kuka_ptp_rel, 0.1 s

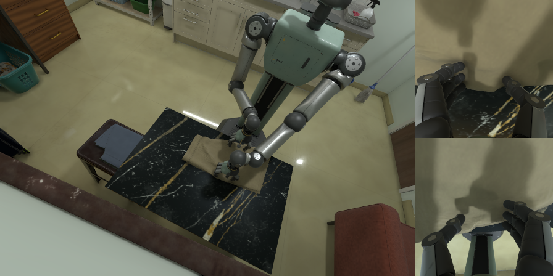R joints 11 -1 -38 101 15 -108 108, 457 -11 754, 5 0 -100, 10 -99 0, 71, tips 0 -45 145, 23 44 146, 0 43 146, -23 43 146. L joints 51 -11 -16 33 -44 -81 -22, 659 10 736, 1 -1 -100, -10 100 -1, 70, tips 0 45 145, 23 -43 146, 0 -43 147, -23 -43 147. Torso joints 712. Base. Camera 1077 -34 1709, -50 -14 -85, -50 85 15

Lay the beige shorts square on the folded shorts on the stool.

R: PTP_REL {A1 -0.10, A2 -0.01, A3 0.03, A4 -0.23, A5 0.02, A6 0.32, A7 -0.06}
R: GRIP(70.8)
L: GRIP(70.3)
